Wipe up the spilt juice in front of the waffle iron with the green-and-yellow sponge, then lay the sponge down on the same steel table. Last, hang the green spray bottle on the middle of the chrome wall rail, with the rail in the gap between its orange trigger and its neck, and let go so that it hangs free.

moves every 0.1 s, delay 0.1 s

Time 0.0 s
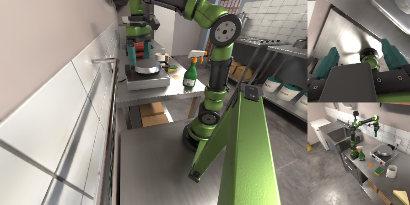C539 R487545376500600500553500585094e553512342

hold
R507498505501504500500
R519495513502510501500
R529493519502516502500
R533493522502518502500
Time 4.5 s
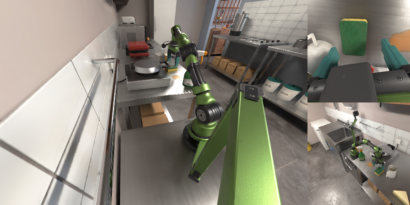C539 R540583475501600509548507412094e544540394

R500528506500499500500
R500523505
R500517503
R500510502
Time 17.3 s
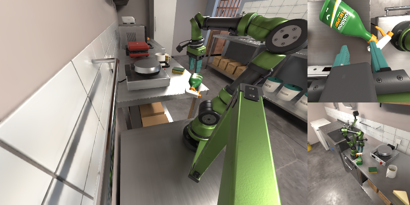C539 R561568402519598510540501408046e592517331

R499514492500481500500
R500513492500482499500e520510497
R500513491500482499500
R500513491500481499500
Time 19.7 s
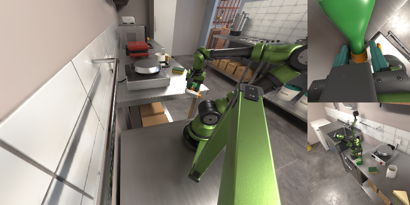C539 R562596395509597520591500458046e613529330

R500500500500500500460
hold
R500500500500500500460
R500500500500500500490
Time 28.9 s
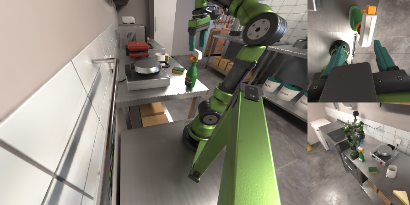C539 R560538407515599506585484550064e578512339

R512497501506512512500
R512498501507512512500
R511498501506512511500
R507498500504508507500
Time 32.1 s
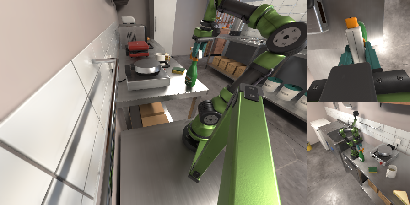C539 R563547412494599516594500534028e596518336

R474478469503483502500
R468485461503482502500e516508493
R466490458502482502500
R465492457501482502500
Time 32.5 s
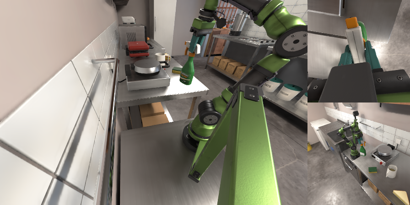C539 R551540398488598518582500557028e599519333

R465492457501482502500
R466492456502482502500
R467492456502483502500e505503505
R468492455502483502500e503501508
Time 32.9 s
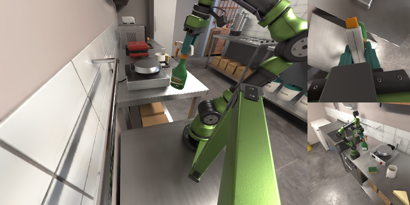C539 R535536377480597516562500578028e602521333

R469492454502482502500
R471492453501482502500
R472492452501482503500
R473492451501482503500
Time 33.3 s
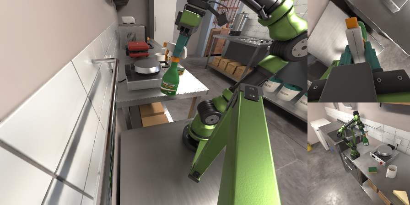C539 R522534357473596511540500592028e601521336

R474492451500482503500
R475492451500483502500
R477492450500483503500
R478492449500482503500
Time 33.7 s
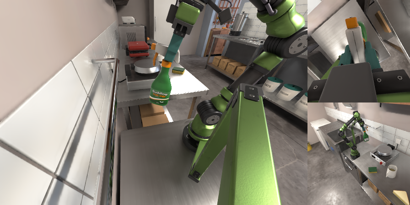C539 R513531338469595505518501598028e597519337

R478492449500482503500
R478492449501483503500e476491504
R479492450500483503500
R481492457500485503500
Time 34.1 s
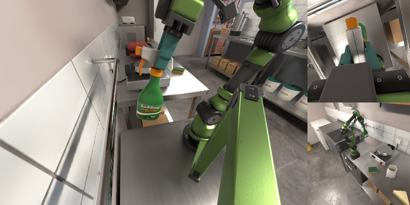C539 R504529316465594497492500600028e589515338

R485493466500488502500
R491496481500493502500
hold
hold
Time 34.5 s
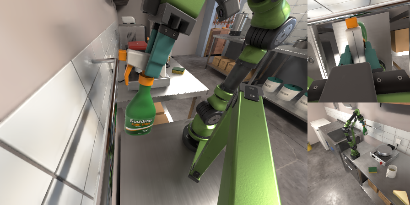C539 R499527304464593491477500597028e581513338

hold
hold
hold
R499498501
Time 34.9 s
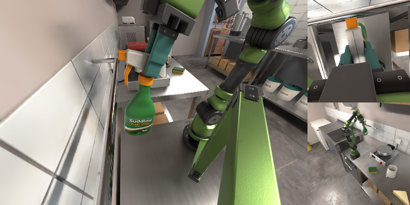C539 R499527304464593491477500597028e581513338

hold
hold
hold
R494496497500500502500
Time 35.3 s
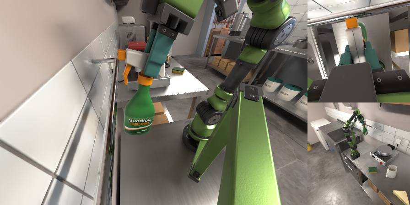C539 R499527305464593491477500597028e580513338

R487494494
R482493494
R482495496
R486500497
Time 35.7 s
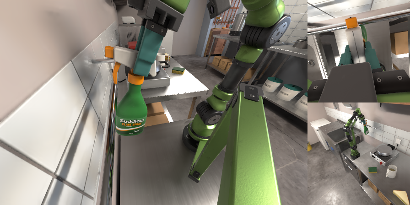C539 R492525302463592492477500597028e574512336

R491504498
R494510498
R496514499
R497514499
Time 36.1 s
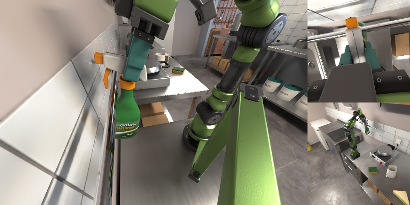C539 R489530301463592491477500597028e573512336

R496513500
R496511499
R496509499
R497507499
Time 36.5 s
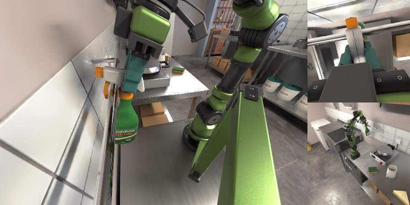C539 R487535301463592491477500597028e574512336

R498504500
R500501500
R500499500
hold
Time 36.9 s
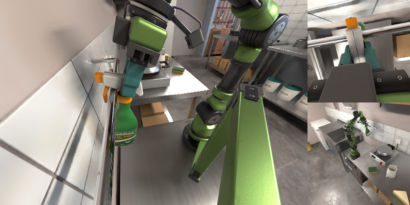C539 R487537301463592492477500597028e574512336

hold
hold
hold
hold
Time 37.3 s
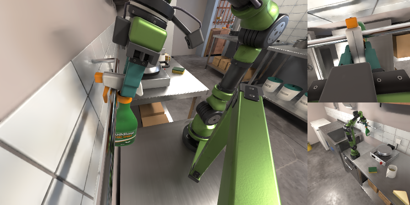C539 R487537301463592492477500597028e574512336

R501499499
hold
hold
hold
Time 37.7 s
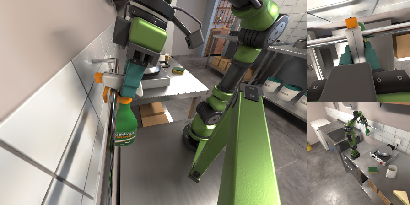C539 R487537301462592492477500597028e574512336

R501500500500500500536
hold
hold
hold
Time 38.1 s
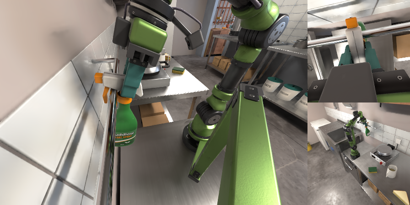C539 R487537301462592492477500597032e574512336

R500500500
hold
hold
hold
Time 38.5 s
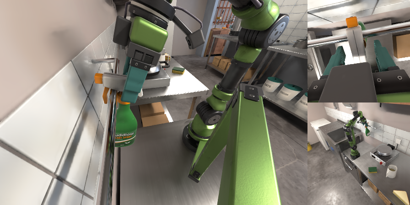C539 R487537301462592492477500597064e574512336

R504493501
R510481503
R519473505
R529473507
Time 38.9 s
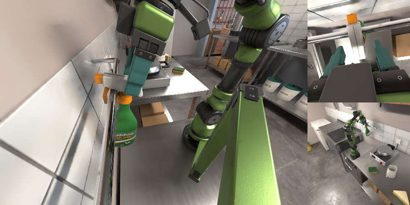C539 R491530302462592492477500597064e575512337

R537478508
R542485509
R541491509
R536493509
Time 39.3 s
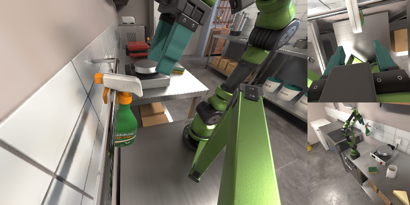C539 R506523305462592492477500597064e583514338

R526495506
hold
hold
R500500500
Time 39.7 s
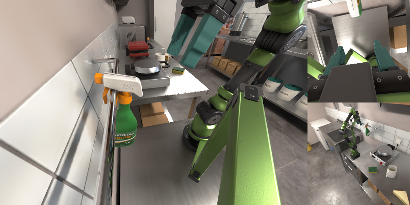C539 R514522307462592492477500597064e591516339

hold
R500500500
hold
hold
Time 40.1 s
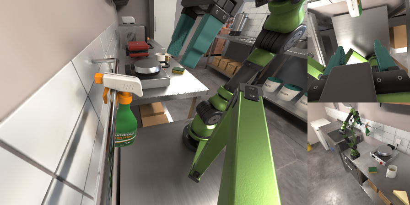C539 R515521307462592492477500597064e591516339

hold
hold
hold
hold
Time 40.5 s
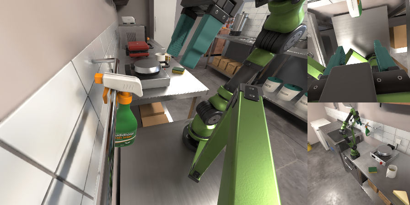C539 R514522307462592492477500597064e591516339

hold
hold
hold
hold
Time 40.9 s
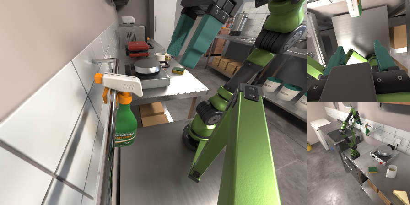C539 R514522307462592492477500597064e591516339

hold
hold
hold
hold
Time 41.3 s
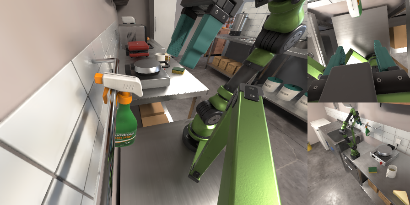C539 R514522307462592492477500597064e591516339

done
